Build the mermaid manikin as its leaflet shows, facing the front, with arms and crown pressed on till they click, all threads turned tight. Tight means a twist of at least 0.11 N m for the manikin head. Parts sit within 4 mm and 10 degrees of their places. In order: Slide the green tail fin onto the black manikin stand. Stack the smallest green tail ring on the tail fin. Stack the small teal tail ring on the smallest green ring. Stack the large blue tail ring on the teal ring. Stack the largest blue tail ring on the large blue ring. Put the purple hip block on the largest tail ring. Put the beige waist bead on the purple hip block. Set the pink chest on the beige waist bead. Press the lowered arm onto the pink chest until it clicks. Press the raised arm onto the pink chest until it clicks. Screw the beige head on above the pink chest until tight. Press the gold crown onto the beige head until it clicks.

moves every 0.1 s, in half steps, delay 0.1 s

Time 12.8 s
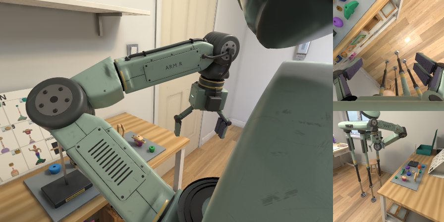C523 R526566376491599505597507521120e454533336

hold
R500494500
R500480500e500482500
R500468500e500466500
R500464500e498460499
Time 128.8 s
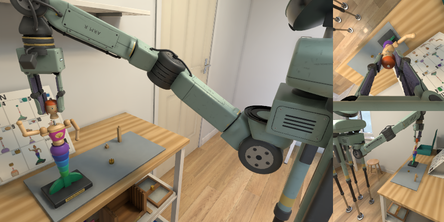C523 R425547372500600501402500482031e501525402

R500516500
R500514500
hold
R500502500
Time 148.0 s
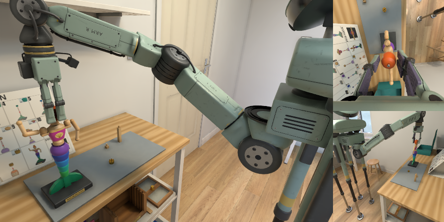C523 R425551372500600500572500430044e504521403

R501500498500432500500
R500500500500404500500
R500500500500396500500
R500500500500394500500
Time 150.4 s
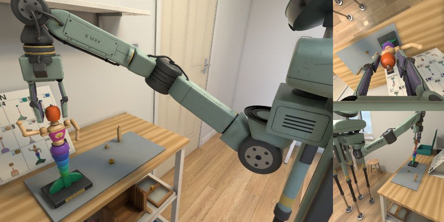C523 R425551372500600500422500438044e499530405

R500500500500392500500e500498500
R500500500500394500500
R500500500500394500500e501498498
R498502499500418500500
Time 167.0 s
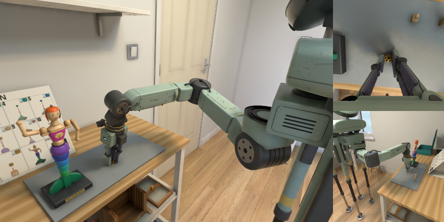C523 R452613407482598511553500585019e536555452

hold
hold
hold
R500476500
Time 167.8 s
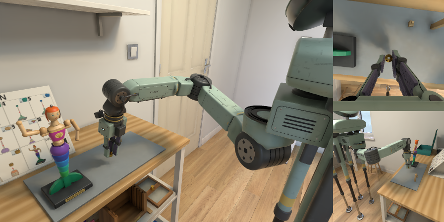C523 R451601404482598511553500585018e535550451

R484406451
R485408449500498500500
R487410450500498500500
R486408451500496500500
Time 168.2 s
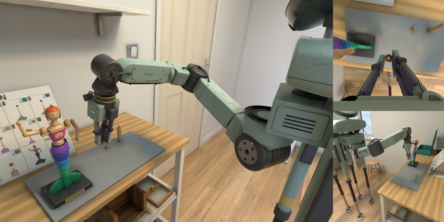C523 R448581393482598511551500586018e529540444

R486410451
R485410449500498500500e467460452
R482410450500498500500
R477412453500496500500
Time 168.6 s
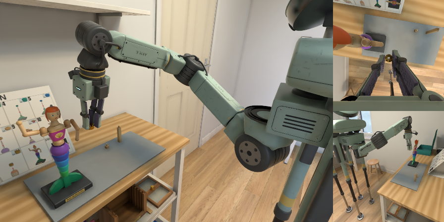C523 R444558381482598510549500587018e520527431

R470414455
R455426463501498503500
R441440473501496503500
R447460483
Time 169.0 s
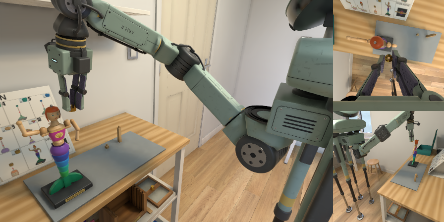C523 R436543373482598510547500588018e514521419

R459476491
R477490499
R491498501
hold
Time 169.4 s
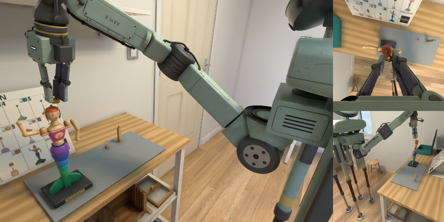C523 R429538372481598510546500589018e508519409

hold
R485502500
R475506500
R481510500
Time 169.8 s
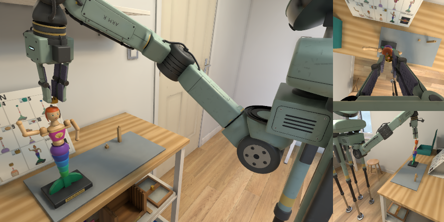C523 R427538372481598510546500589018e508519408

R494512500
R499510502
R500510500
hold
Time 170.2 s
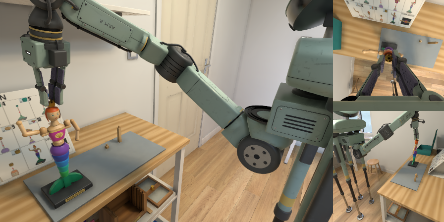C523 R425541372481598510546500589018e506521408

R500502500
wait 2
R500506500
R500512500
R499516502
R498518499
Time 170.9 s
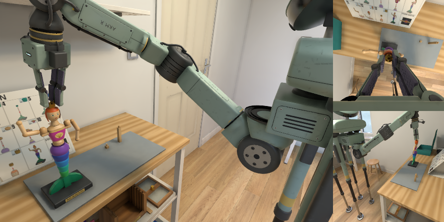C523 R426541372481598510546500589018e507521409

R498520499
R497518501
R497514501
R497506501
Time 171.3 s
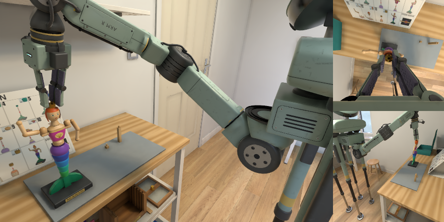C523 R426541372480597510547500589018e507521409

R498500499
R500496500
R500494500
hold
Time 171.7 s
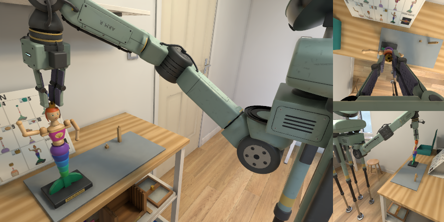C523 R425541372481598510546500589018e506521408

hold
R500498500
R500502500500500500517
hold
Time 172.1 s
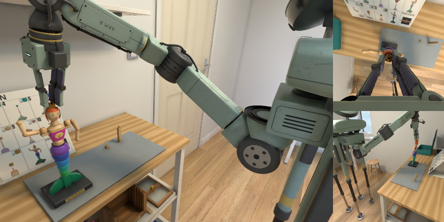C523 R425541372481598510546500589018e506521408

hold
hold
hold
hold
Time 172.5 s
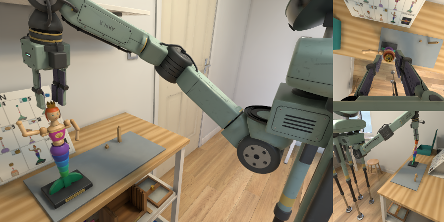C523 R425542372481598510546500589035e506521408

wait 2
R503478499
R513458500501500503500e505488491
R544462495506498513500e526490529
R576480493512500523500e550492566
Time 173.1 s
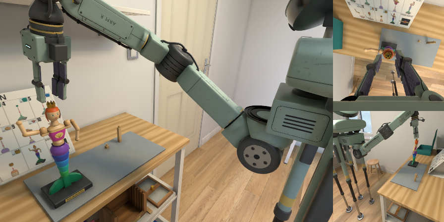C523 R430535371478597511546500589035e509519410

R594492494514500528500e564492575
R599500492514500528500e565494567
R597504491515500526500e560494555
R588504493512500521500e550494541
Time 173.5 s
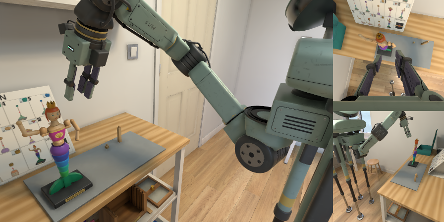C523 R448534370459589521546500589035e520518422

R567502494510500516500e536496526
R545502496507500511500
R524502497503500505500
hold
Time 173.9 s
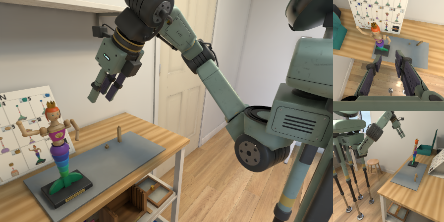C523 R461535368449582527546500589035e528517428

hold
hold
hold
hold
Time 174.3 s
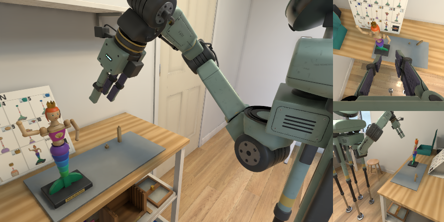C523 R461535368449582526546500589035e529517429

hold
hold
hold
hold
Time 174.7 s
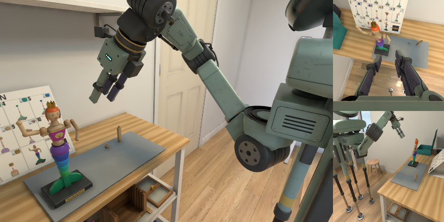C523 R461535368449582526546500589035e529517429

hold
hold
hold
hold
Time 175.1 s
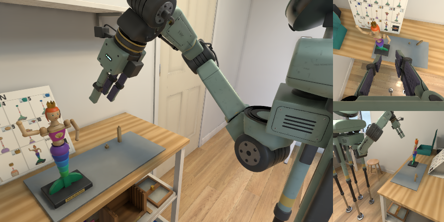C523 R461535368449582526546500589035e529517429

done
